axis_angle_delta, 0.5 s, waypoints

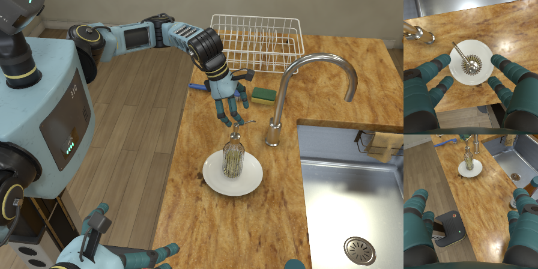R 338 -280 431, 27 77 -58, 92 -38 -8, 112, tips 19 -66 131, 19 66 131, -19 66 131, -19 -66 131. L 490 202 275, 42 -6 -91, -17 -99 -1, 53, tips 19 35 131, 19 -35 131, -19 -35 131, -19 35 131. Camera 476 -524 925, -8 70 -71, 99 12 0

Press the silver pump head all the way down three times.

right position: 0.0 0.0 0.0; rotation: -0.44 -0.90 -0.03 0.1
left position: 0.0 0.0 0.0; gripper: 0.0; thumb: 0.0 -6.8 -1.2; index: 0.0 2.2 0.9; middle: 0.0 2.2 0.9; ring: 0.0 -2.2 0.8
